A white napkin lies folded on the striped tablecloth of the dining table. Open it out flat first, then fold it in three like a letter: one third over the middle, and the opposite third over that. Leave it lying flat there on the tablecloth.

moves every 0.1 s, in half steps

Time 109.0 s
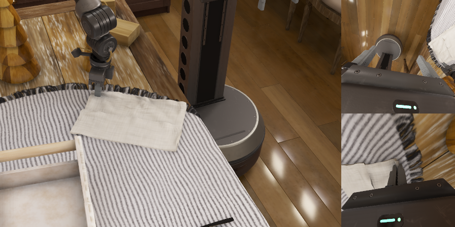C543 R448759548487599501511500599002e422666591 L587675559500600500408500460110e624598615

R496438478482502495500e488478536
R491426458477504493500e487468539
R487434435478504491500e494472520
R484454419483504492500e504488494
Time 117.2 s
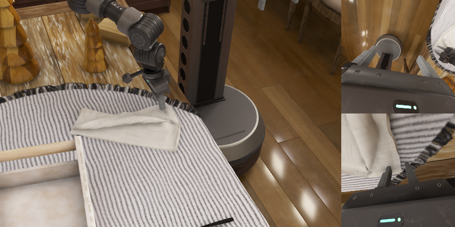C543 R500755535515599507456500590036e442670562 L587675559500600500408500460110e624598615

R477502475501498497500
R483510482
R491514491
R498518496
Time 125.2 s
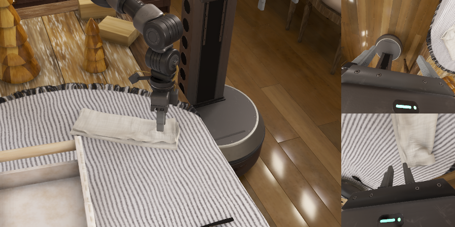C543 R502739491500598481513519597026e462656547 L587675559500600500409500460110e624598615

R499500527502446508500
R501500535503432512500
R503502539505424511500
R503506539505422511500
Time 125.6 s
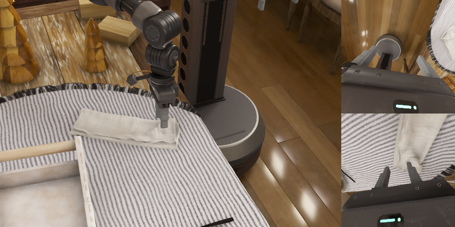C543 R502739496501598483472517595046e459656549 L587675559500600500408500460110e624598615

R501508539506422513500e492492506
R501510539504422514500e495490504
R503514540503422512500e495494504
R503522540505422511500
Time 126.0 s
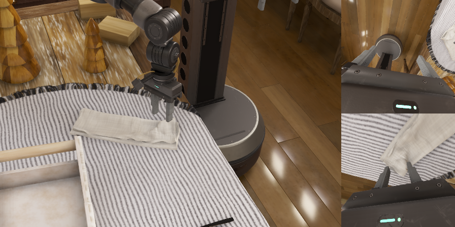C543 R503741505501599487421509561046e457654550 L587675559500600500408500460110e624598615

R502536537505426511500
R502552532505434511500
R501564522503458507500
R502562508501482502500
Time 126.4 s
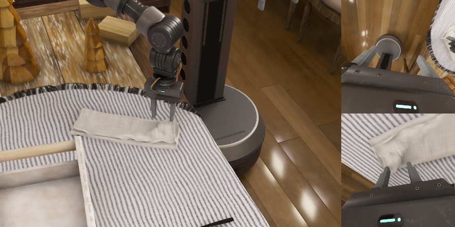C543 R503749511499600490403501523046e458658549 L587675559500600500408500460110e624598615

R501548502
R500528500
R500514500
R500506500
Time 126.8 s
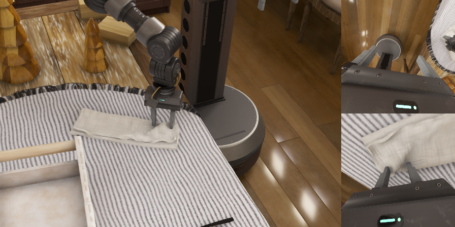C543 R503758512499600491402501520046e459661548 L587675559500600500408500460110e624598615

hold
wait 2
R500498500500500500506
R503496501
R506498499500500500512
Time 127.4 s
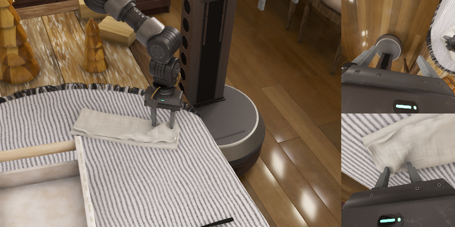C543 R503758512500600490402502520052e459661549 L587675559500600500408500460110e624598615

R508500498
R508500498500500500506
R508498498
R508498498
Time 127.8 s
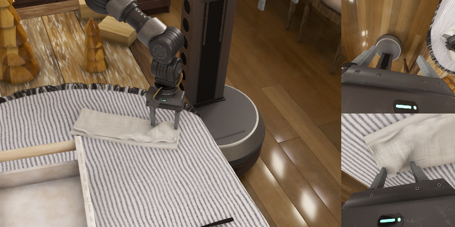C543 R505758511500600491402502520064e460661548 L587675559500600500408500460110e624598615

hold
R503498501
R500488500
R500474500
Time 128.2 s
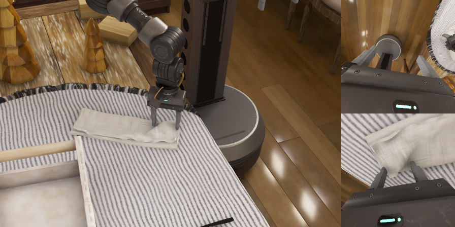C543 R505757511500600490402502520064e460661548 L587675559500600500408500460110e624598615

R500456500e495474504
R501440502e496464506
R500440500
R498450501
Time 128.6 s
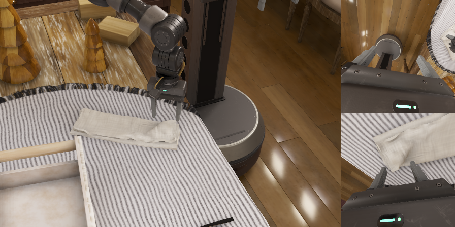C543 R506748511500600490402502520064e459655549 L587675559500600500409500460110e624598615

R498468501
hold
hold
hold
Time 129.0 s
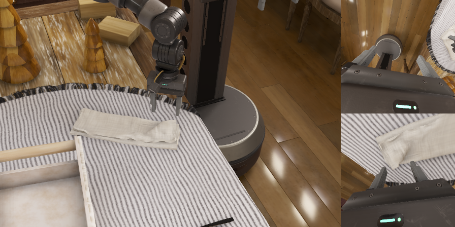C543 R505743511500600490402502520064e458654550 L587675559500600500408500460110e624598615

R499500498501484502460
R496500497503466501460
R493502494503450501460
R490504494503440501468
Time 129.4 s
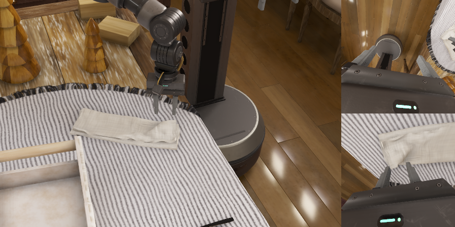C543 R505743511501600492400501500035e458654550 L587675559500600500408500460110e624598615

R490506494503434501500
R490508494504432500500
R493516494504432500500e507496497
R493528494503438501500
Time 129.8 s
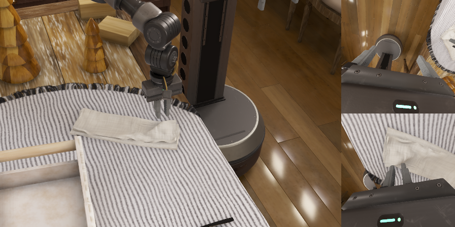C543 R503745509504600496411501455018e458654550 L587675559500600500408500460110e624598615

R496542495501460502500
R497550499
R500544500500498500500
R501532502
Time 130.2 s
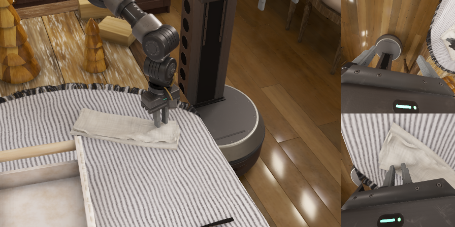C543 R502754509503600497420501440018e460657548 L587675559500600500408500460110e624598615

R503524501
R503518501
R500510500
R498506501
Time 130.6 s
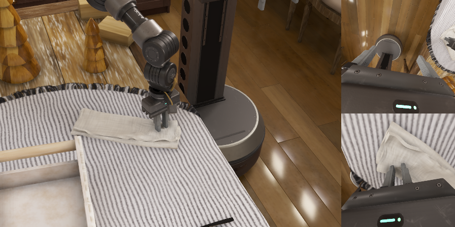C543 R502758509504600497420501440018e461659548 L587675559500600500408500460110e624598615

hold
hold
hold
R500476500
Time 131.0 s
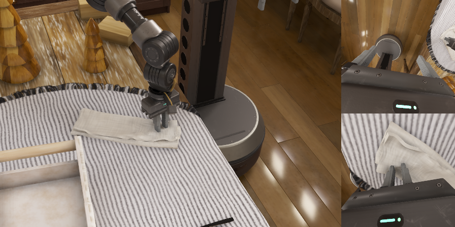C543 R502758509504600497420501440018e460659548 L587675559500600500408500460110e624598615

R498450501500502500500
R493420503495514498500
R482406509489528496524
R468408513483544492500
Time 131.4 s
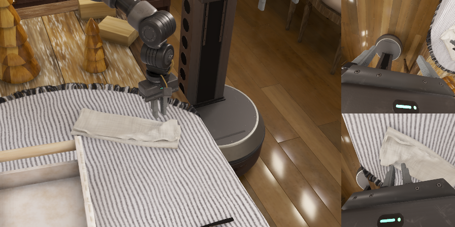C543 R500742510505599491413500451018e455654552 L587675559500600500408500460110e624598615

R459424517481554491540
R449436519481560491540e430496562
R444442522483560492540
R443450520487552495538
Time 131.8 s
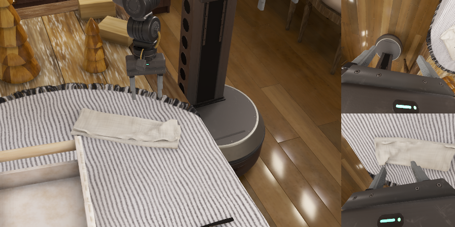C543 R489729514504597476401502490074e440653565 L587675559500600500409500460110e624598615

R445462519490544498500
R446468517492540502529e471500533
R450476517494534501500e481486529
R456480514495530503500e481474529
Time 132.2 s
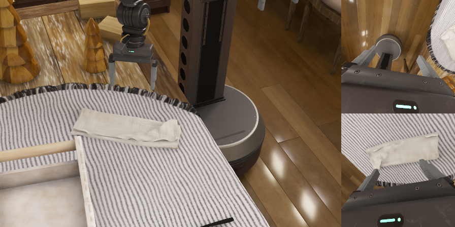C543 R479723517497595470401502516110e434654573 L587675559500600500409500460110e624598615

R468488513496520502500e488482521
hold
hold
hold
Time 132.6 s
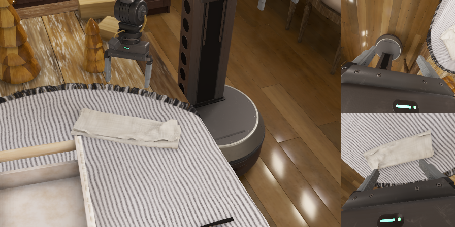C543 R476722519495595469403502522110e432652576 L587675559500600500408500460110e624598615

hold
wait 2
R500498500
R502498499
hold
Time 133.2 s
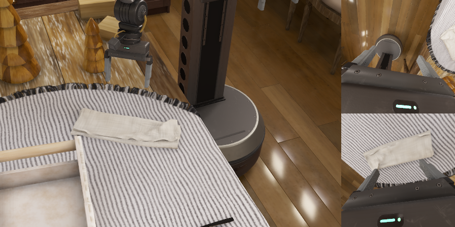C543 R476721519495595469403502522110e432651575 L587675559500600500408500460110e624598615

hold
hold
hold
hold
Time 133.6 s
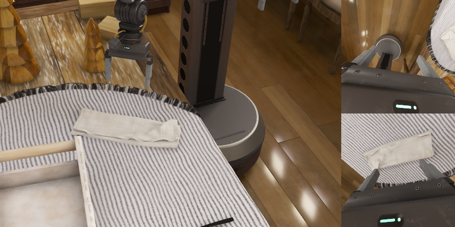C543 R476721519495595469402502522110e433651575 L587675559500600500408500460110e624598615

hold
hold
hold
hold
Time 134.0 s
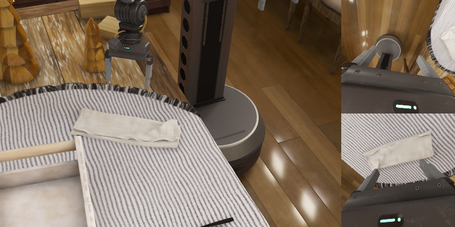C543 R476721519495595469402502522110e433651575 L587675559500600500408500460110e624598615

done
